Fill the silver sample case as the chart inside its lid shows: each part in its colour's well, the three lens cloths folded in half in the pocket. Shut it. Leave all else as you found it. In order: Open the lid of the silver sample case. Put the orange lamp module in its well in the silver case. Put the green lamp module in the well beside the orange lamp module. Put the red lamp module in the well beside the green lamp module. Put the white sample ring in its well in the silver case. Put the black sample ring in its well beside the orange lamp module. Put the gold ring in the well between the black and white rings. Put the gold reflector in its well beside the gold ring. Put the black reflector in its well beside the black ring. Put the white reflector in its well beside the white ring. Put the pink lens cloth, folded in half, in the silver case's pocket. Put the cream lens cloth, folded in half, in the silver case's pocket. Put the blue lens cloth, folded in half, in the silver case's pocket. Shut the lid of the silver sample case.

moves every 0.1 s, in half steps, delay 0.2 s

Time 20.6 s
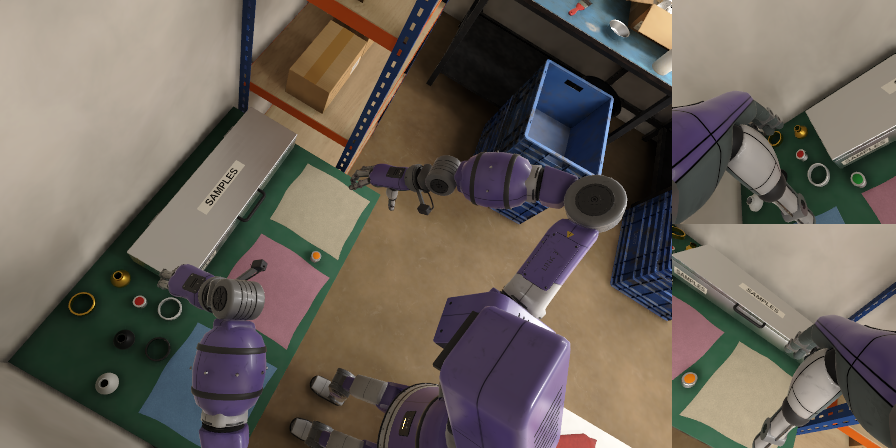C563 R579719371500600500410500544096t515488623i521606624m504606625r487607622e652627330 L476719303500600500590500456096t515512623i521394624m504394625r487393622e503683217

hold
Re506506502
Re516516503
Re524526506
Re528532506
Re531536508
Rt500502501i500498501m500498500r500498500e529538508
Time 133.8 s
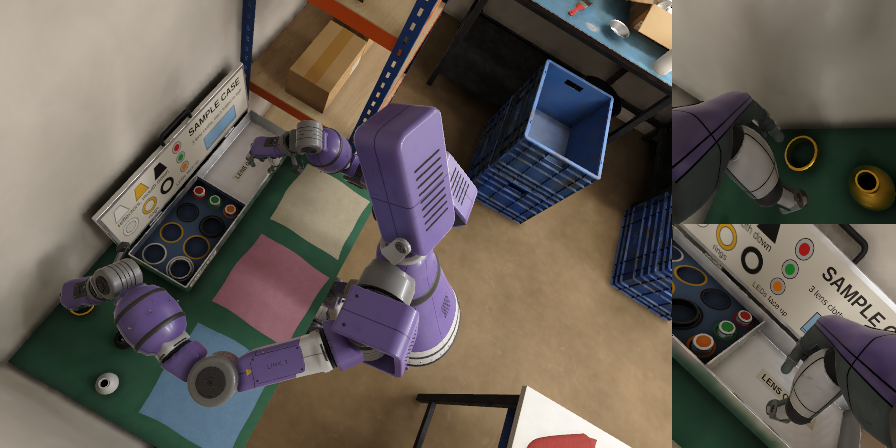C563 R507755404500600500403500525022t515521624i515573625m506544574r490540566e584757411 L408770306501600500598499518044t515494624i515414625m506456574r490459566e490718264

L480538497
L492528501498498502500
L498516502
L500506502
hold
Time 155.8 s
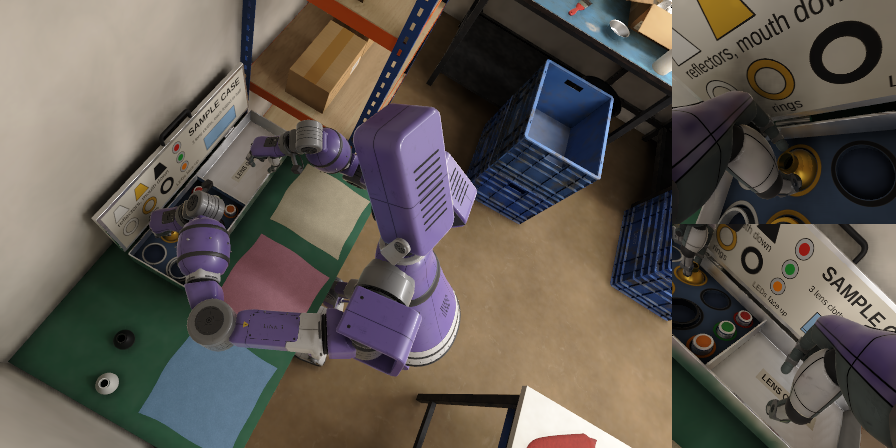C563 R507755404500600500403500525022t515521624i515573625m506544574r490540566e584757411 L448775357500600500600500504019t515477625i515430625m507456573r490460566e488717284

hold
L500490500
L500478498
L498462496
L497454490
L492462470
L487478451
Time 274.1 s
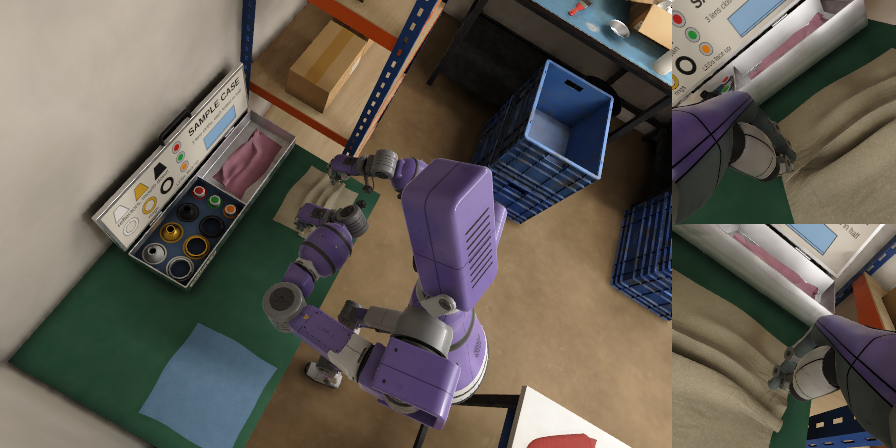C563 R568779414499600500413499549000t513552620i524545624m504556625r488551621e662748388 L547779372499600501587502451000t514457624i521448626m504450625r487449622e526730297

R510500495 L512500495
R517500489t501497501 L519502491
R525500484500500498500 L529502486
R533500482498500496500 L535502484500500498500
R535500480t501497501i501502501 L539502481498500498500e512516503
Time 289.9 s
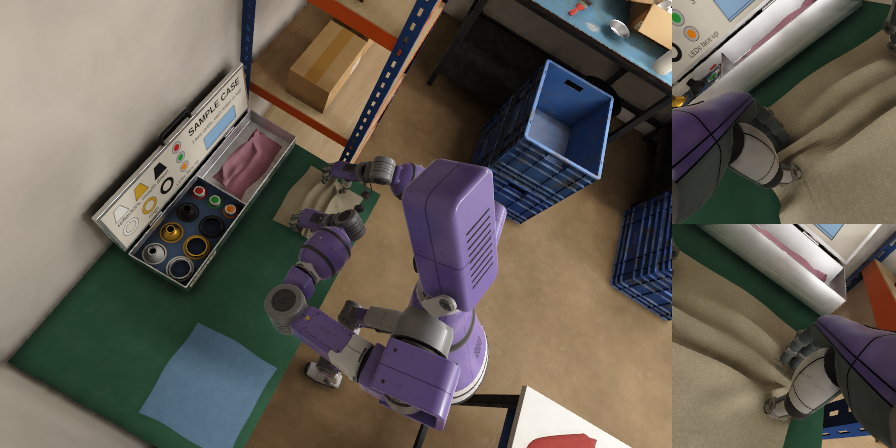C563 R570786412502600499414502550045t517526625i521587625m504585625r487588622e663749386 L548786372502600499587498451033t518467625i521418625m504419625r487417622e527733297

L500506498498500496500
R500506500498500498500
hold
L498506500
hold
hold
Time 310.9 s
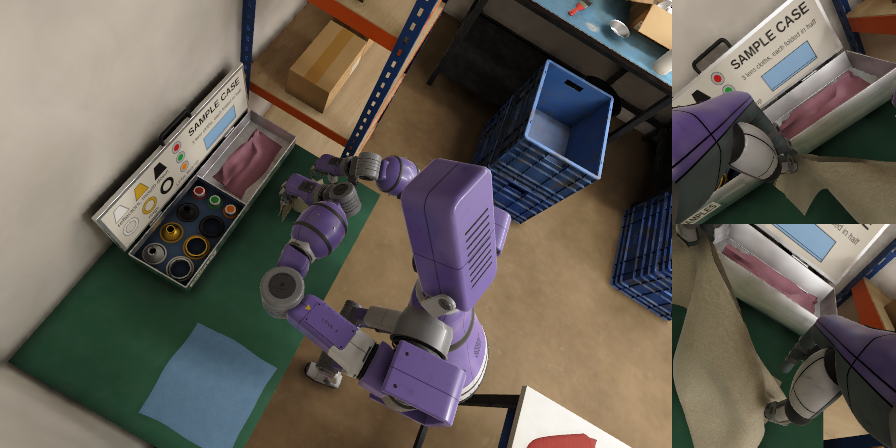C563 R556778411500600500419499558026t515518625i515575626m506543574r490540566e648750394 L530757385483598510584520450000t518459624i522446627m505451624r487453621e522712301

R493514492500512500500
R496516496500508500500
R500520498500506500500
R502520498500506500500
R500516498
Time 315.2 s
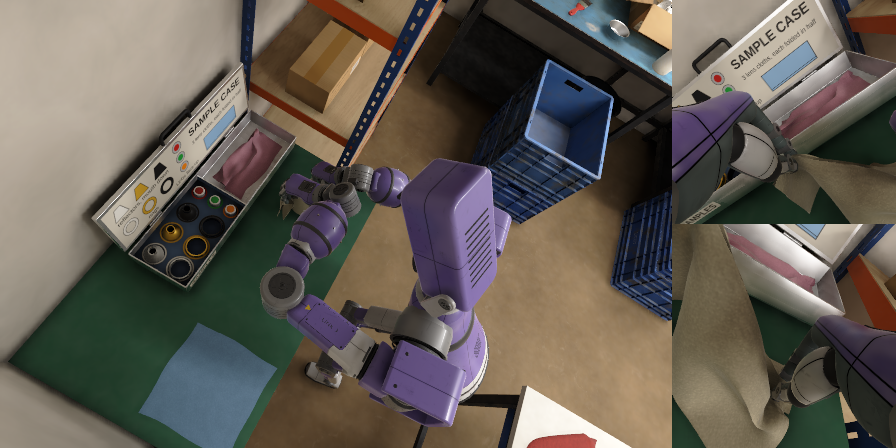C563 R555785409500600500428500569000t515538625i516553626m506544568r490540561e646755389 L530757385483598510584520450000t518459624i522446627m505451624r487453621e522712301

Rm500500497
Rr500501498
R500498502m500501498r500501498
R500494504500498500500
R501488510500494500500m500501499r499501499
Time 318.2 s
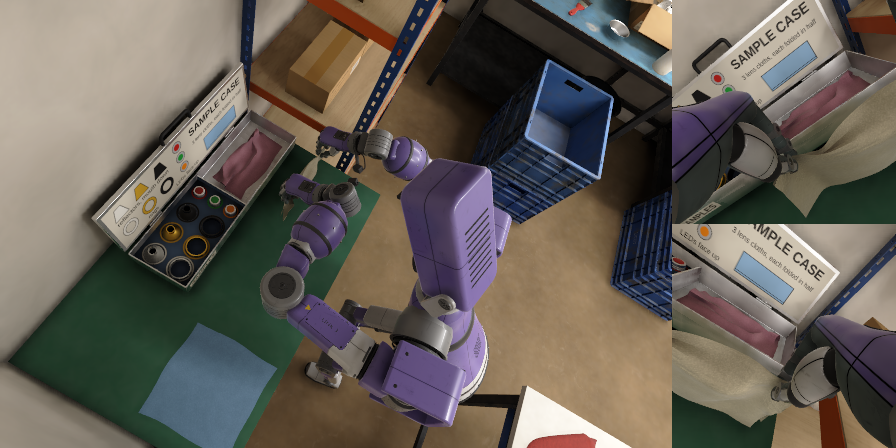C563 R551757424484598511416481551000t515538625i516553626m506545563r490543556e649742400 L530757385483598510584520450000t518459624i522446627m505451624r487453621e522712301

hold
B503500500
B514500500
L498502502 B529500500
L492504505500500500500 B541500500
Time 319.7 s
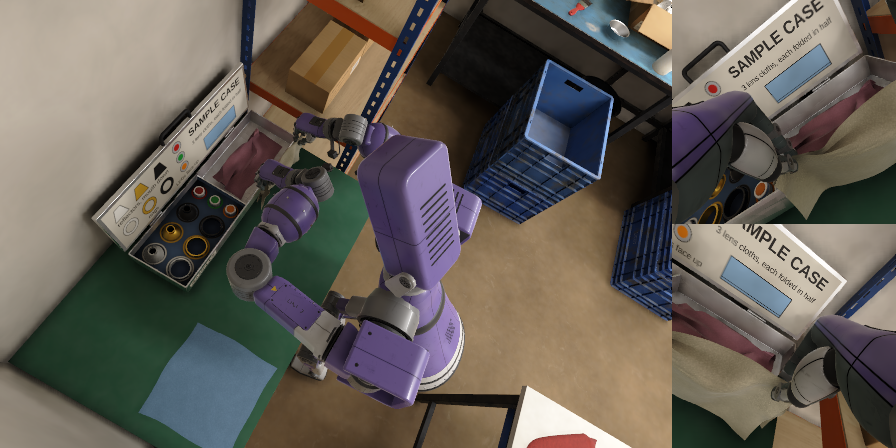C563 R533757433484598511416481551000t515538625i516553626m506545563r490543556e631742409 L512757394482598510584520450000t518459624i522446627m505451624r487453621e504712310

hold
hold
hold
hold
hold
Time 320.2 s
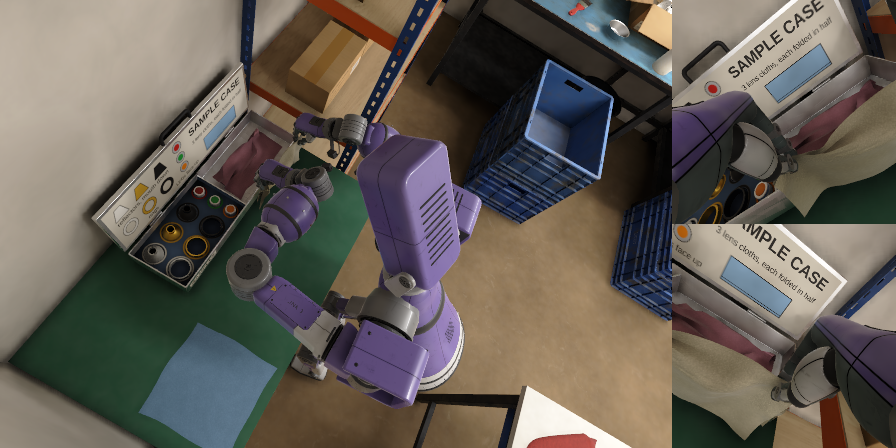C563 R533757433484598511416481551000t515538625i516553626m506545563r490543556e631742409 L512757394482598510584520450000t518459624i522446627m505451624r487453621e504712310

R496502502 L496502502
R492504507 L492504505
R489508509502500500500 L489508509
R485510511 L483510511
R481510515502500500500 L479510511
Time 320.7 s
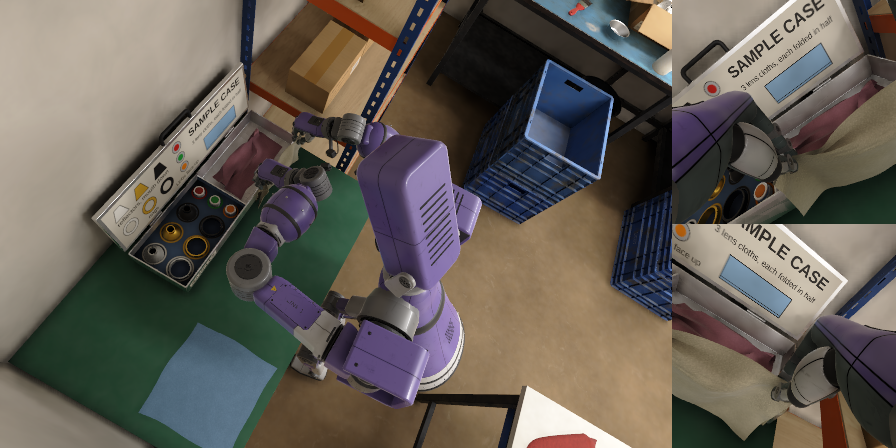C563 R532758434484598511416481551000t515538625i516553626m506545563r490543556e631742409 L511758394482598510584520450000t518459624i522446627m505451624r487453621e504712310

R479512515 L479510511
R479512513502500500500 L479512513
R479510513 L477512514
R479512513 L477512512
R477510514 L477510512
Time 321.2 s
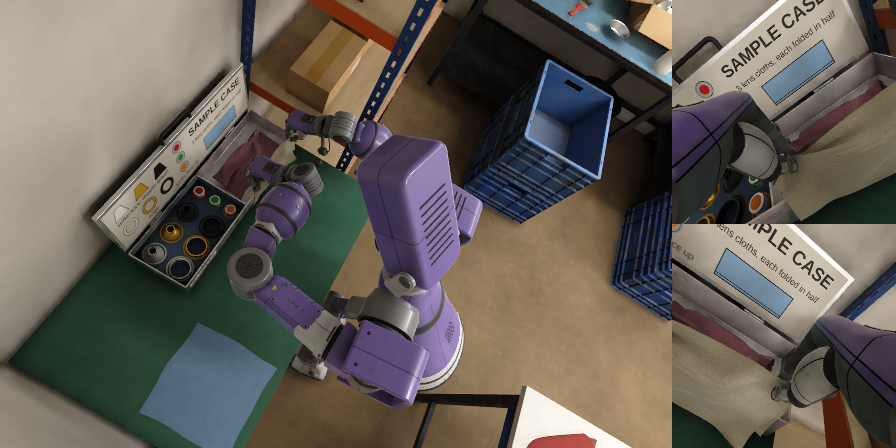C563 R526761438484598512416480550000t515538625i516553626m506545563r490543556e625743411 L505761398482598510584520450000t518459624i522446627m505451624r487453621e504713311

R477510514502500500500 L477510512
R477510512 L477510512
R477510512 L477510512
R475508512 L477510512502502502500
R475510512 L477510512
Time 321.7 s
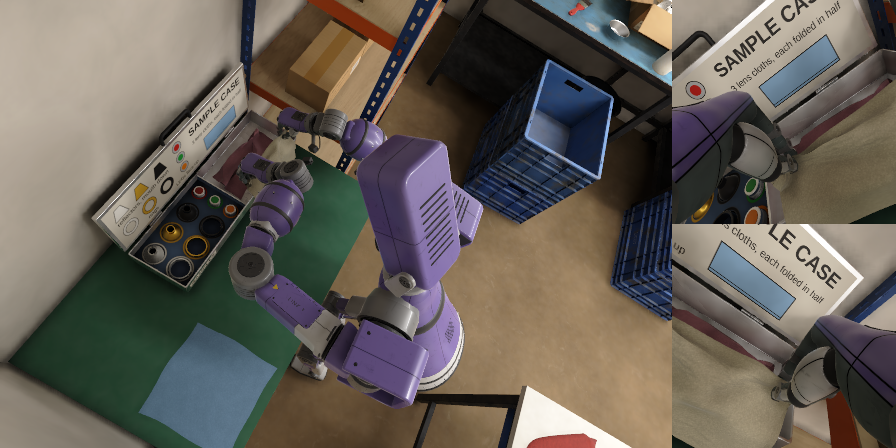C563 R521764441485598513416480550000t515538625i516553626m506545563r490543556e620745411 L499764401482598510584520450000t518459624i522446627m505451624r487453621e505713311

R477508512 L477510512
R477510512 L479510511
R479508511 L481508509
R485506509 L484506507
R490504507502502500500 L488504505
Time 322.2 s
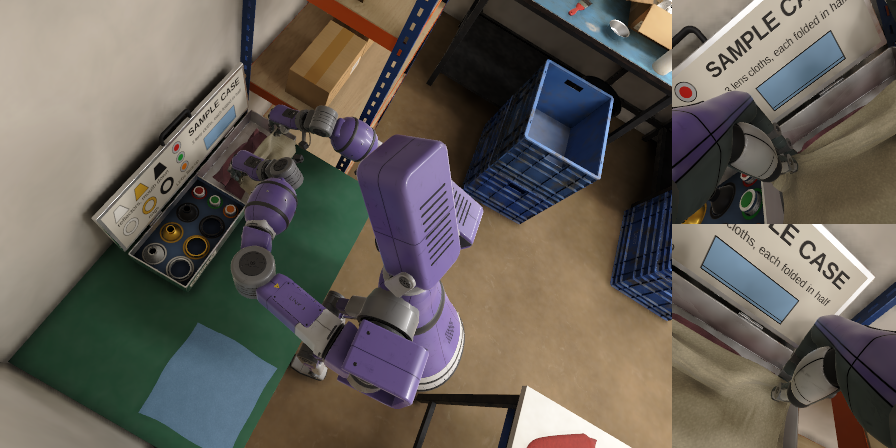C563 R514767445485598513416480550000t515538625i516553626m506545563r490543556e612746411 L493767404482598511584521449000t518459624i522446627m505451624r487453621e506714312

hold
R498500500500500500500
L500500500
hold
hold
hold
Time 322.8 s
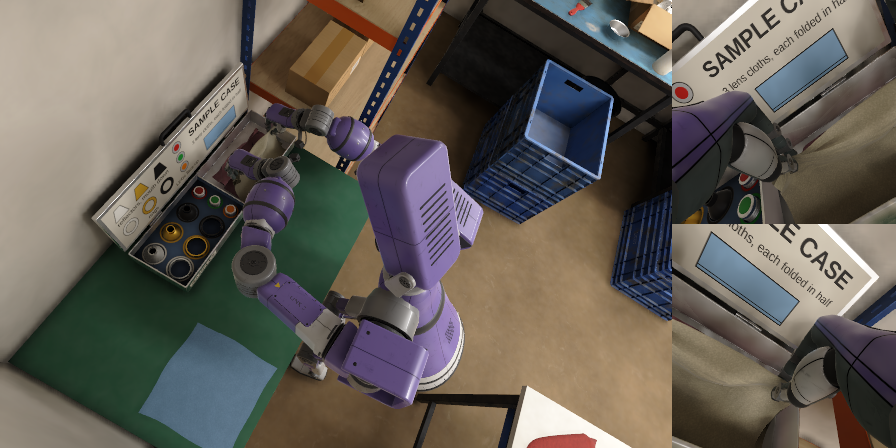C563 R512767445485598514416480550000t515538625i516553626m506545563r490543556e610746411 L491767405482598511584521449000t518459624i522446627m505451624r487453621e506714313

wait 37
R498502500 L498502502
R496506502498500498500 L494506502
R494508502 L494508502
R494508502500500498500 L494508502
R494508502500500498500 L494508504
R494508502498500496500 L492508505
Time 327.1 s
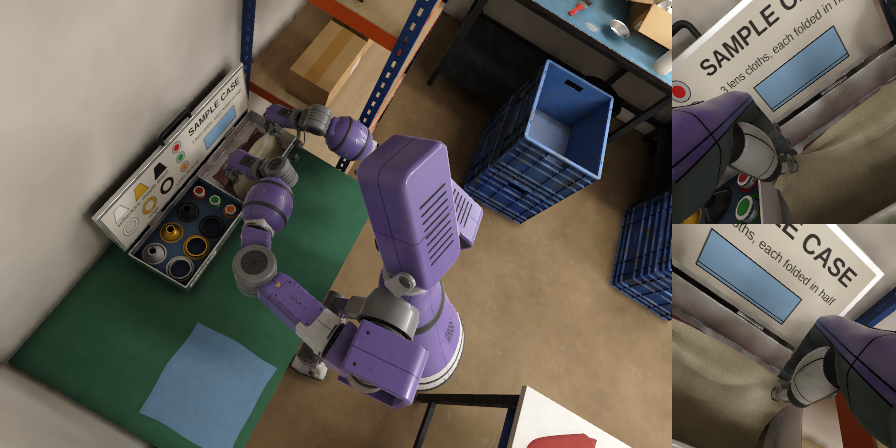C563 R511769446486598513416481550000t515538625i516553626m506545563r490543556e609746411 L490769405482598511584521449000t518459624i522446627m505451624r487453621e507715313

R494508502 L492508505
R494508504498500498500 L492510503
R494508502 L494510502
R494508502500500498500 L494508504500498500500
R494508502500500496500 L492508505
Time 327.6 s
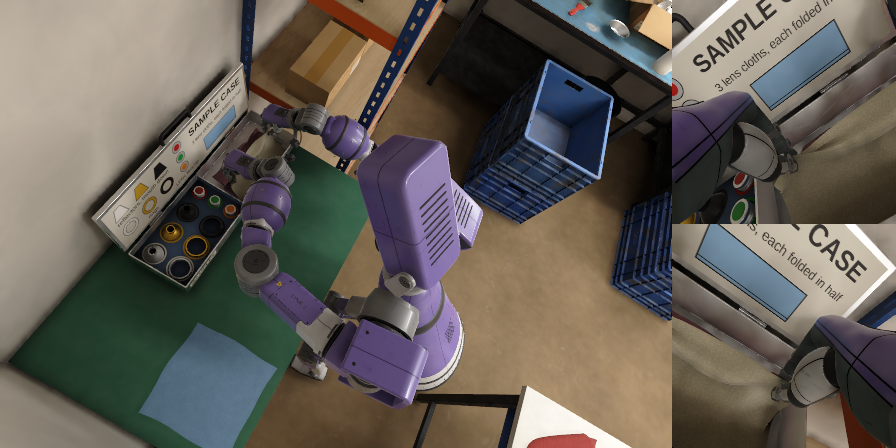C563 R510771447488599511415484551000t515538625i516553626m506545563r490543556e606746411 L488771406482598511584521449000t518459624i522446627m505451624r487453621e508716314

R494508504 L492508505
R494510504498500498500 L492508503
R492508503498500498500 L494508502
R492508503498500498500 L492508503
R494508502498500498500 L492508505
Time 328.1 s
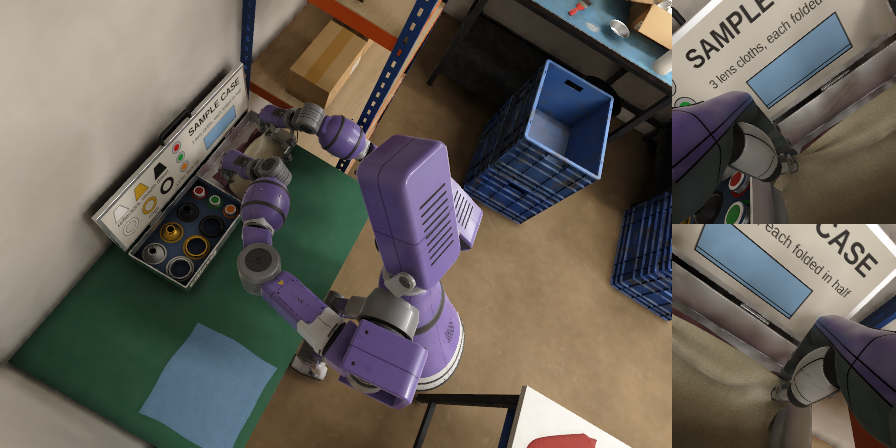C563 R508773447491599510415487551000t515538625i516553626m506545563r490543556e604746411 L486773407482598511584521450000t518459624i522446627m505451624r487453621e509717315

R494508502498500498500 L494508504
R494508502 L494510504
R494508502500500498500 L492510503
R494510502500500496500 L492508503
R494510504 L492508503
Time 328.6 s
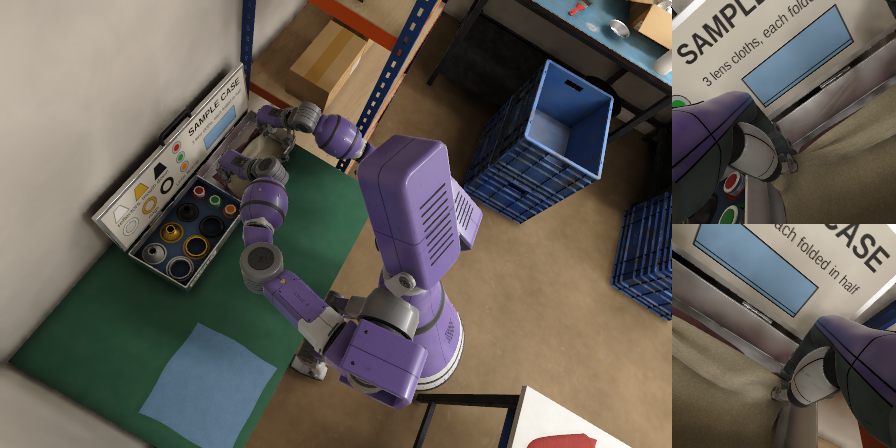C563 R507775448493599509415489551000t515538625i516553626m506545563r490543556e601747410 L484776408482598511584521450000t518459624i522446627m505451624r487453621e511718316

R494508504498500498500 L492508503
R494508502498500498500 L494508504
R494508502498500498500 L494508504
R494508502 L492508505
R494508502500500498500 L492508503
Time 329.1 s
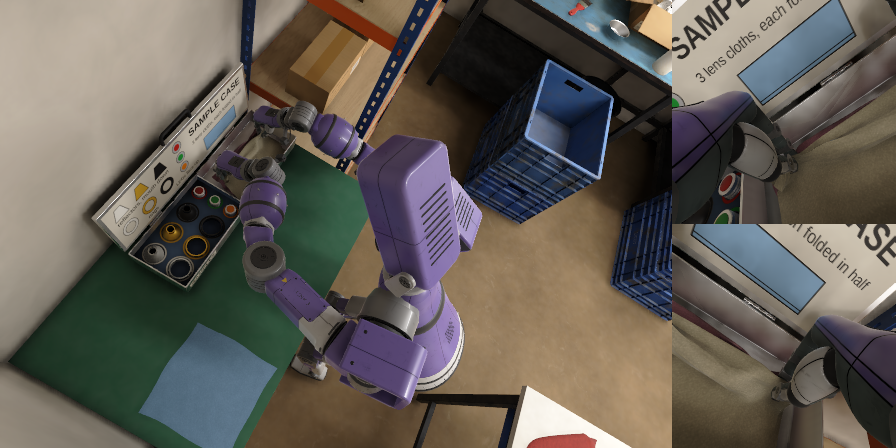C563 R505778449495600507414492551000t515538625i516553626m506545563r490543556e598746410 L482778409482598511584521450000t518459624i522446627m505451624r487453621e512719317

R492508503500500496500 L494510502
R492508505498500496500 L492510503
R494508504 L492508505498500498500
R496506502 L494506504
R498504500500500498500 L498504502500500500500
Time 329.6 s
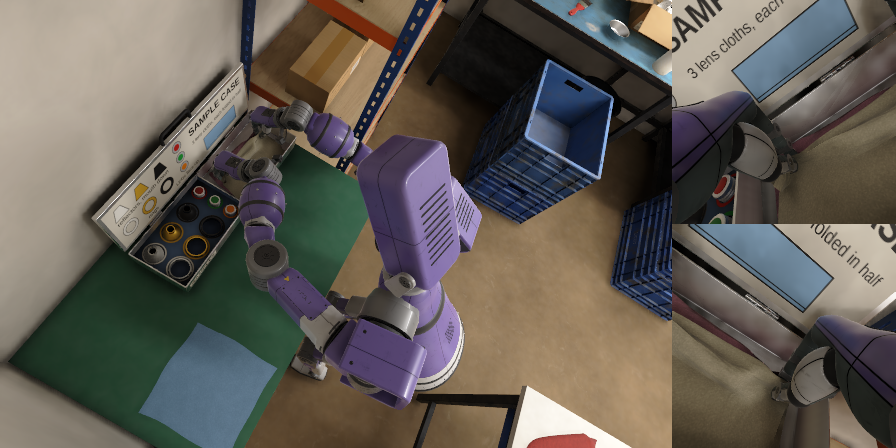C563 R504780450497600506414495551000t515538625i516553626m506545563r490543556e596746410 L480780410482598511584521450000t518459624i522446627m505451624r487453621e514720318

R498502500
R498500500500500500500
hold
hold
hold
R502502500
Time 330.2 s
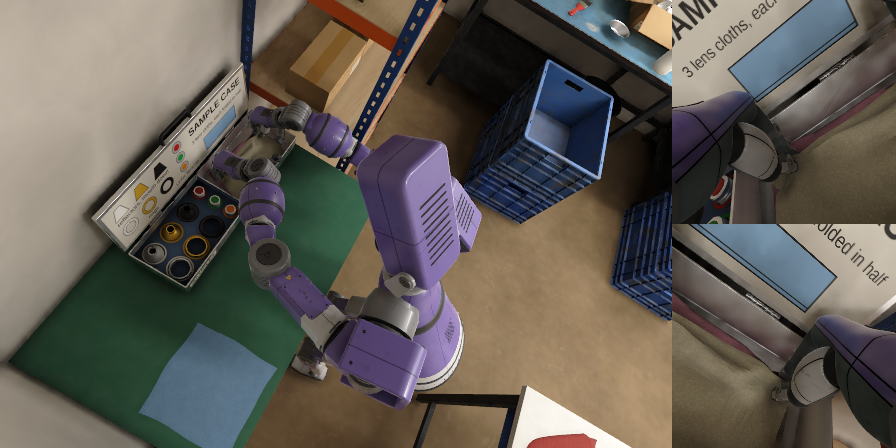C563 R503780450498600506414495551000t515538625i516553626m506545563r490543556e594746410 L480781410482598510584520450000t518459624i522446627m505451624r487453621e515720319

hold
hold
hold
hold
Rt503523490i504478490m500500502r500499502 Lt502467482i497523489m500506496r500496501
Rt501506496i501496497m500499507r500498506 Lt499490495i498505497m500494500r500492500
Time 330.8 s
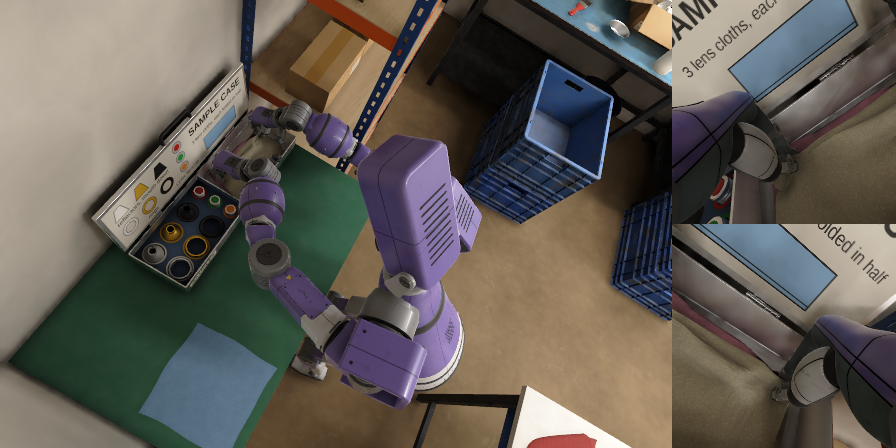C563 R503781450498600506414495551000t515538625i516553626m506545563r490543556e595746410 L480781410482598510584520450000t518459624i522446627m505451624r487453621e515720319

Rt501492499i499512500m500500508r500499507 Lt498510500i499489500m500486501r499479502
Rt500489499i498513499m500500506r500499506 Lt498514500i500489498m500484501r500485500
Rt500487501i498514500r500499505 Lt498517500i500488498m500487500r500490499
Rt500494501i499506500m500500502 Lt499509500i500495499m500495500
Rm500500502 Lt500502500
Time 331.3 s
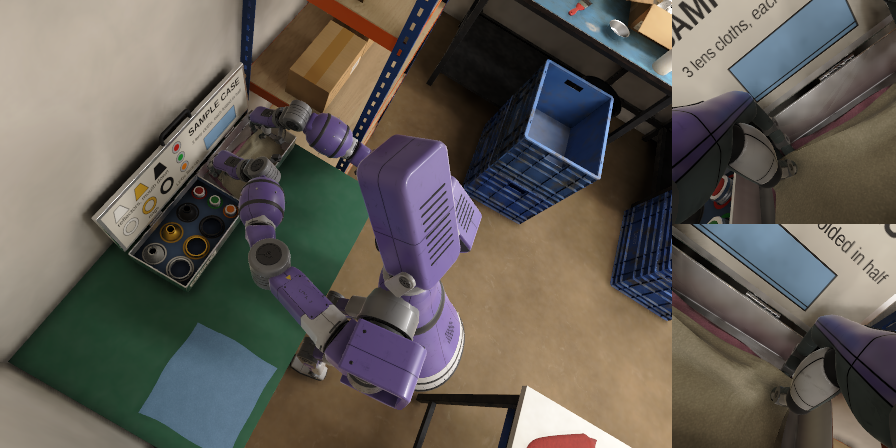C563 R503781450498600506414495551004t515533624i516561625m506544571r490541563e595746410 L480781410482598510584520450011t516465624i521439626m504439625r487436623e515720319

Rt500501500i500499500 Li500501501r500499500
hold
Rm500499501
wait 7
R500494500 L500496500
R500488500 L500490500
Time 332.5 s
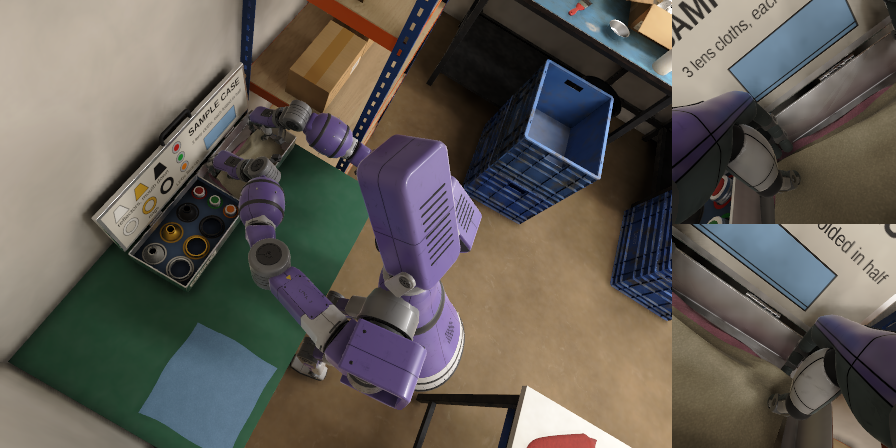C563 R503781450498600506414495551012t515528624i515566625m506543574r490540566e595746410 L480781410482598510584520450024t515473624i521434626m504434625r487434621e515720319

R498482500 L500482500
R496476500 L502478498
R498472500 L504474498498500498500
R500470498498500498500 L508472497498500494500
R508472495496500494500 L512474493495500492500
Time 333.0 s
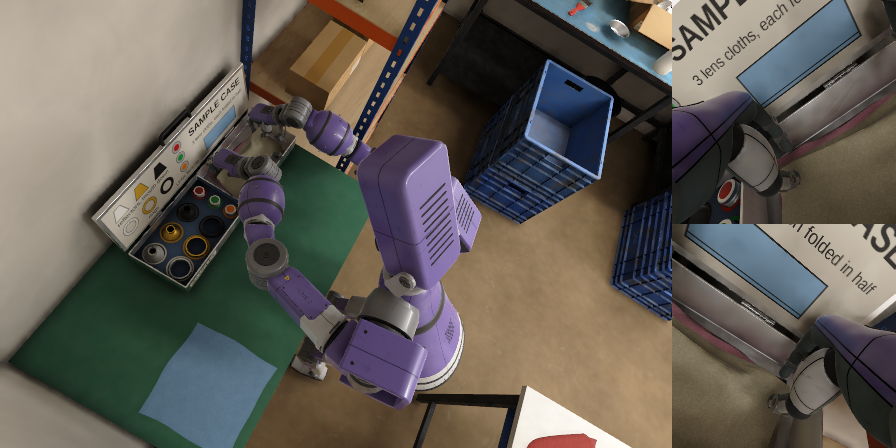C563 R503775450498600506414495551012t515528624i515566625m506543574r490540566e594745411 L480776410483598510584520450024t515473624i521434626m504434625r487434621e513717319

R513476491495500492500 L515476491493500490500
R517482489493500490500 L517480491493500488500
R521484487493500490500 L519484491493500486500
R521488487493500490500 L519486489491500487500
R519490487493500490500 L517488489491500487500
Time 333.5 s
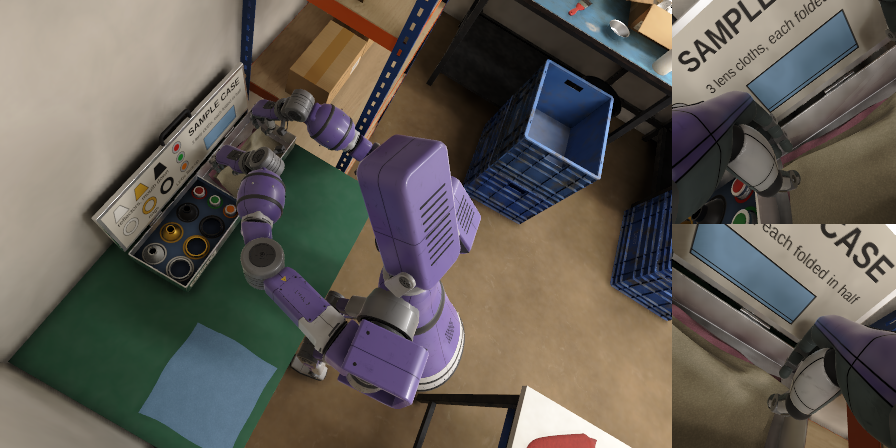C563 R507770447505600501414503551012t515528624i515566625m506543574r490540566e594742413 L485770408492600505586509449024t515473624i521434626m504434625r487434621e510713317

R515490491495500492500 L514490493493500490500
R510494495496500496500 L508494495496500494500e502506500
R506498498 L506496498498500496500e500506500
R502500500500500498500
hold
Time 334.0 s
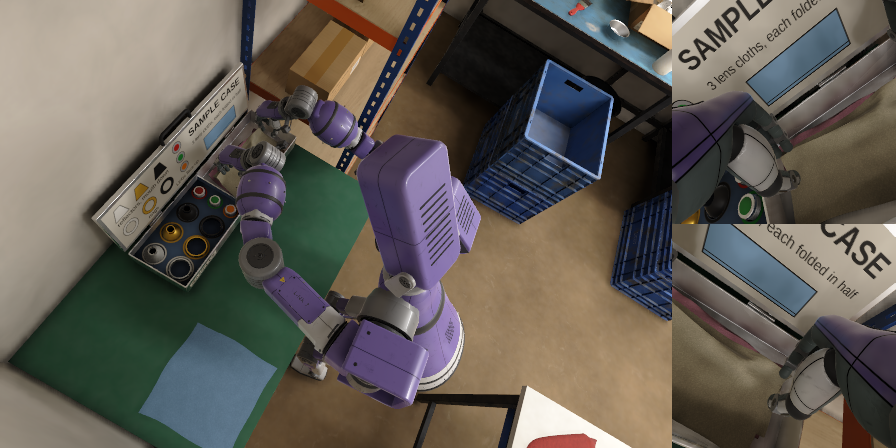C563 R511768445510600497415510551012t515528624i515566625m506543574r490540566e595741414 L488768406500600500586500449024t515473624i521434626m504434625r487434621e510713317

hold
R500504498t500503500i500498500
R502508496t500505500i500496500
R505514492i500496500
R507518489t500505500i501495500
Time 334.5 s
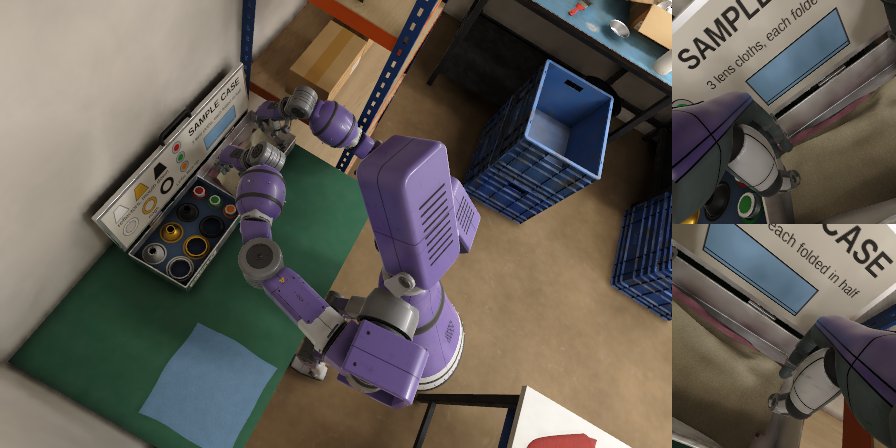C563 R511768444510599497415510551009t515530624i515564625m506543574r490540566e595741414 L488768406500600500586500449024t515473624i521434626m504434625r487434621e510713317

R509520489t500504500i501495500
R509522489t500504500i501495500
R507524487t500504500i500495500
R505524490t499504500i500495500
R505526492t499505500i500495500
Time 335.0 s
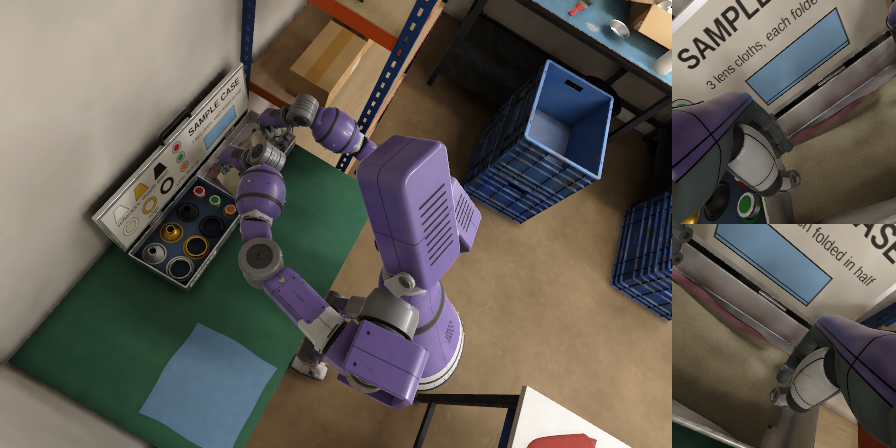C563 R513774441510599498415510551000t515536624i516557626m506543574r490540566e598744412 L488768406500600500586500449024t515473624i521434626m504434625r487434621e510713317

R504528494t500505500i501495500
R502526496t500502499i500498499
R502524498t501507498i501492498m500500499r500500499
R502518500t501512496i502487495m500500497r500500497
R500512500t501507498i501495498
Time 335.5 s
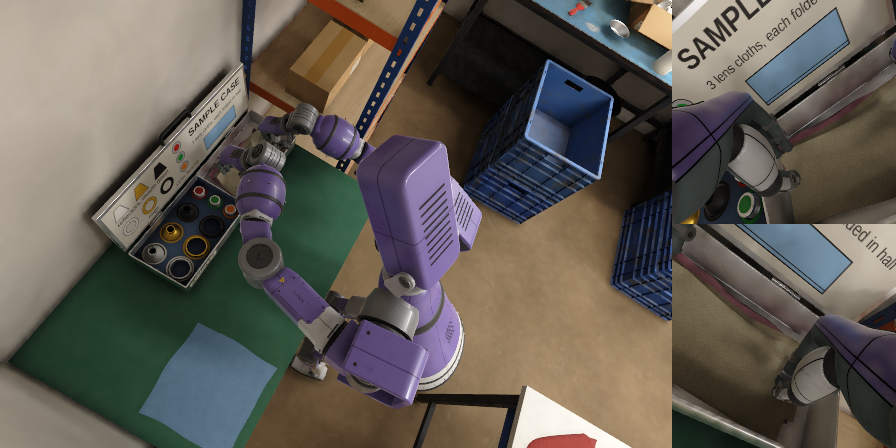C563 R514780440510599498415510551000t515540625i516552626m506543574r490540566e600746411 L488768406500600500586500449024t515473624i521434626m504434625r487434621e510713317

Rm500500497r500500497
Rm500500497r500500497
R500500500t501505499i501495499r500501498
hold
Rt501504498
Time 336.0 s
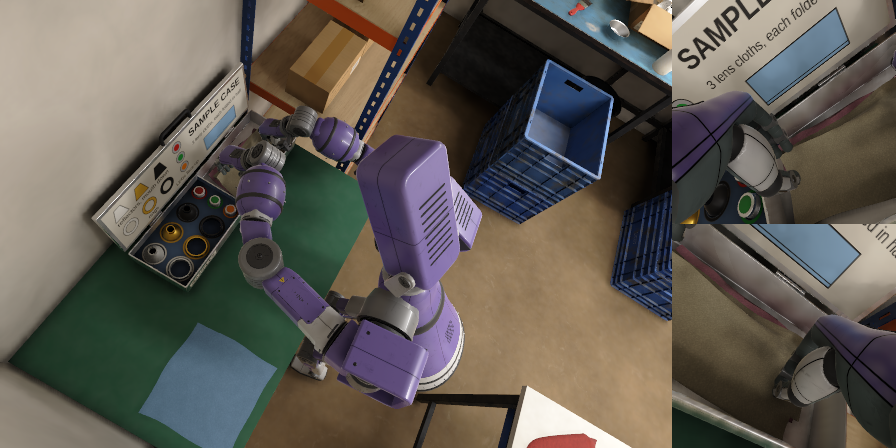C563 R514782440510599498415510551000t515541624i517552626m506543569r490541561e601747410 L488768406500600500586500449024t515473624i521434626m504434625r487434621e510713317

Ri501495498
R500502500
hold
R500502500t500504499
R500502500i500496499
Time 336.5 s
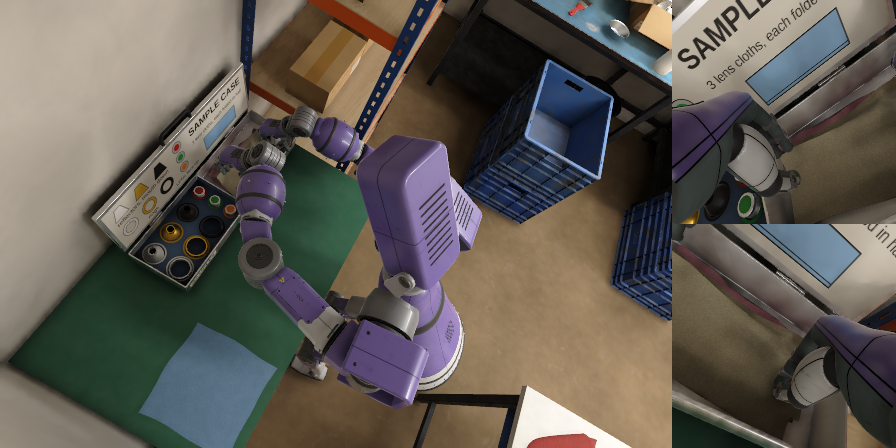C563 R514783440510599498415510551000t515541624i517552625m506543568r490541561e601747410 L488768406500600500586500449024t515473624i521434626m504434625r487434621e510713317

hold
R500502500
R500502500
hold
Rt501508497i502492497
Rt501512496i502488496m500501498r500501498
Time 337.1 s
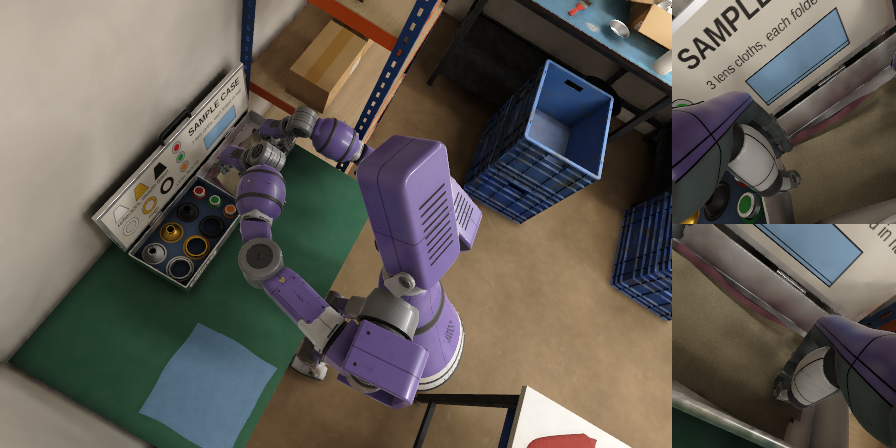C563 R514783440510599498415510551000t514541624i517552626m506543568r490541561e601747410 L488768406500600500586500449024t515473624i521434626m504434625r487434621e510713317

Rt502512496m500500497r500500497
Rm500500497r500501497
R498502502t502512496m500500497r500501497
R496502506i502489496
R495502508t502513496m500501498
R493502509
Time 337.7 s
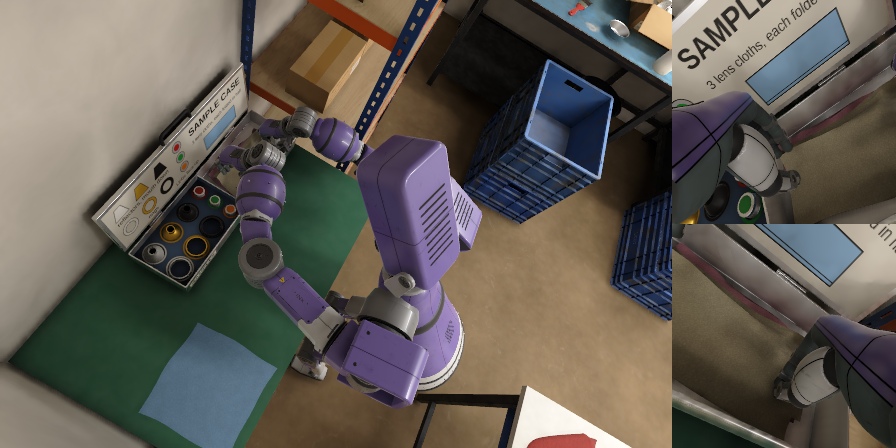C563 R514784440510599497415510551000t514541624i517550625m506544564r490543557e600747410 L488768406500600500586500449024t515473624i521434626m504434625r487434621e510713317

R492502507i501488495
R492502507t502513496
R492502507
R495502508
R495502508
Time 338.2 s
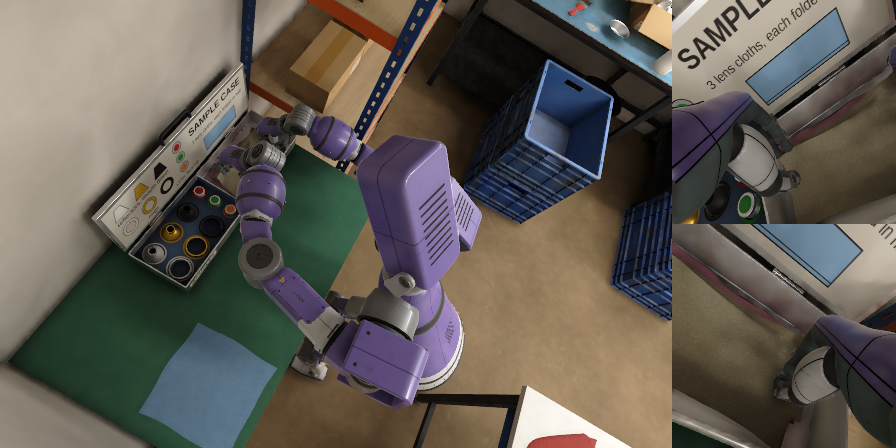C563 R512784442510599497415510551000t514541624i517550625m506545563r490543556e598747410 L488768406500600500586500449024t515473624i521434626m504434625r487434621e510713317

R495504508
R493504509
R494502506
R496502504
hold
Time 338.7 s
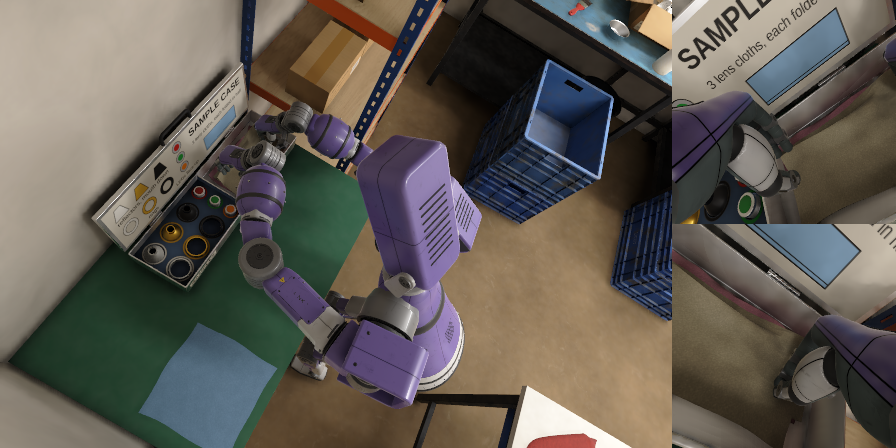C563 R510784444510599497415510551000t514541625i517550625m506545563r490543556e596746410 L488768406500600500586500449024t515473624i521434626m504434625r487434621e510713317

hold
hold
R500496500
R502490500498502498500
R506484498495502492500
R510480493493500488500
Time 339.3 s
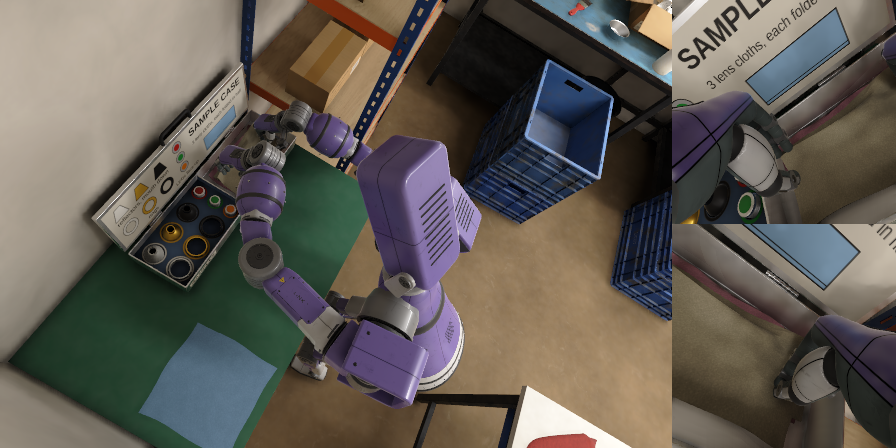C563 R510783445511599497415510551000t514542625i517551625m506545563r490543556e595746410 L488768406500600500586500449024t515473624i521434626m504434625r487434621e510713317

R515484491491500487500
R519494489489500483500
R521500487489500481500
R521500485489500483500
R521506487491500485500
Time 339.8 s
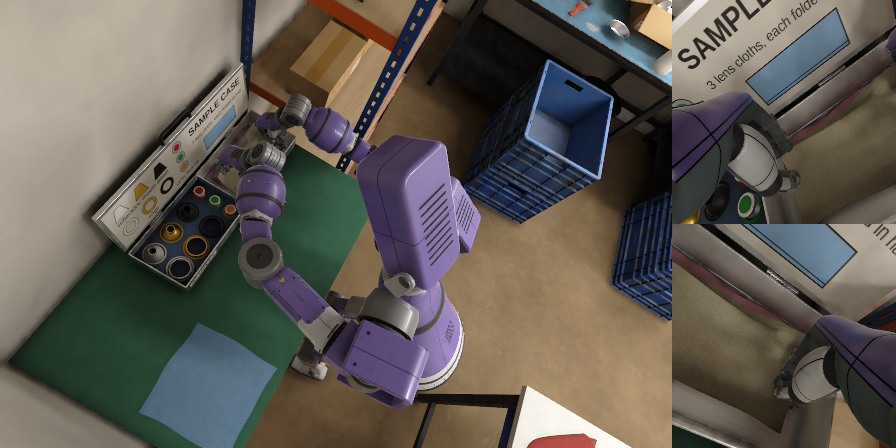C563 R514780442523597489417525550000t514542625i517551625m506545563r490543556e592743412 L488768406500600500586500449024t515473624i521434626m504434625r487434621e510713317

R521510489491500487500t502509497i501491497m500501498r500501498
R515512491493500490500t502505498i501496498m500500501r499500500
R510510495t502504498m500499503r500499502
R504506498t501503498i501497499m500499505r500498504
Rt501501499i500502500m500499506r500498506
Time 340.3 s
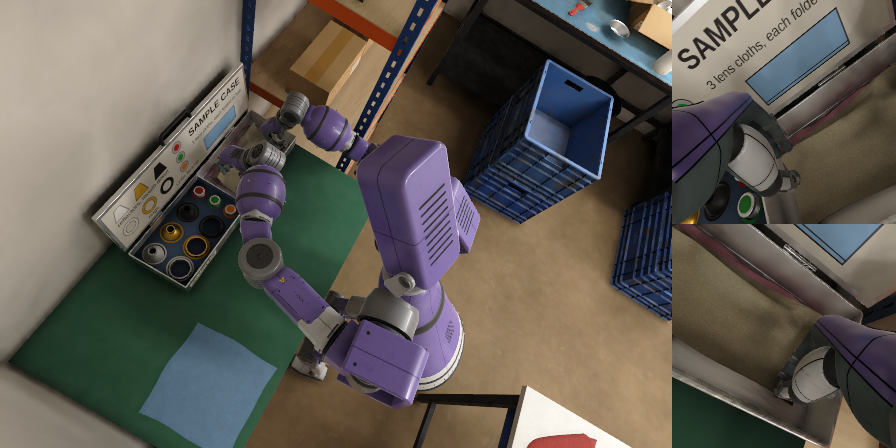C563 R519782439533593483421537548000t514542625i517551626m506545562r490543555e592742412 L488768406500600500586500449024t515473624i521434626m504434625r487434621e510713317

Rt501503499i500502500m500499506r500499506
Rt501505499i500501500
Rm500500503r500500502
hold
R500502500t501503499i500502500r500499501
